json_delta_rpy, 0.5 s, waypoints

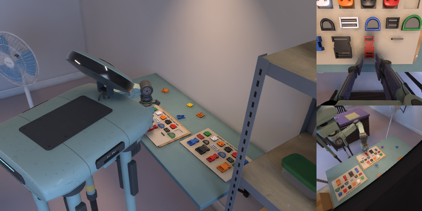R 558 147 55, 0 -1 -100, -34 -94 0, 33. Base. Camera -419 -686 1042, 66 51 -55, 61 -79 0

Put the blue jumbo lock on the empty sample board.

{"arm": {"position": {"x": -0.4, "y": -0.8, "z": 6.4}}, "base": {"forward": 0.5, "left": 1.1, "turn_left": 0.0}}
